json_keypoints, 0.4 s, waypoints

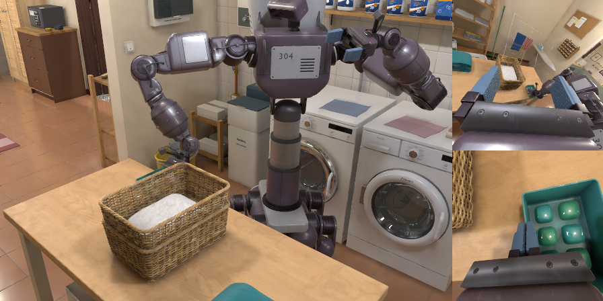R 352 -521 907, 51 -50 -69, -71 -71 -1, 3. L 523 46 1468, 31 -95 -7, -88 -31 35, 94. Camera 1785 -358 1738, -90 4 -44, 5 100 -1
{"right": {"points": [290.1, -460.9, 990.6, 359.9, -513.2, 907.4, 344.0, -529.2, 907.0]}, "left": {"points": [485.7, 159.4, 1475.5, 472.8, 27.8, 1487.6, 573.3, 63.6, 1447.4]}}

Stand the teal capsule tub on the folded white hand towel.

{"right": {"points": [340.8, -452.5, 1127.4, 413.6, -501.8, 1045.0, 399.9, -517.0, 1044.6]}, "left": {"points": [485.6, 159.2, 1475.6, 472.7, 27.6, 1487.7, 573.2, 63.4, 1447.5]}}
